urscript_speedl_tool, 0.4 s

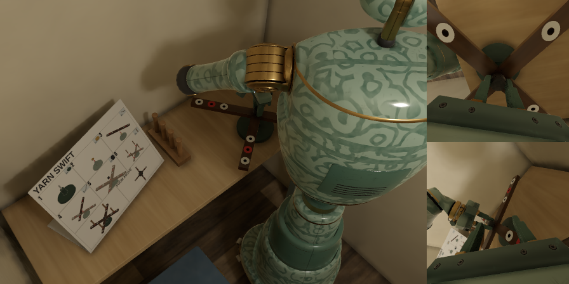R 345 1095 989, -75 23 62, 58 68 45, 62. L 173 1145 1014, 1 100 0, -29 0 96, 31. Base. Camera 1261, 0 80 60, 100 0 0

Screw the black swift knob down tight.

speedl(in_tool([0.000, 0.000, 0.000, 0.00, 0.00, 0.00]), a=5) # right
rq_move(112) # right
speedl(in_tool([0.002, 0.002, 0.000, -0.01, -0.01, 2.04]), a=5) # left
rq_move(255) # left
set_base([0.000, 0.000, 0.000])
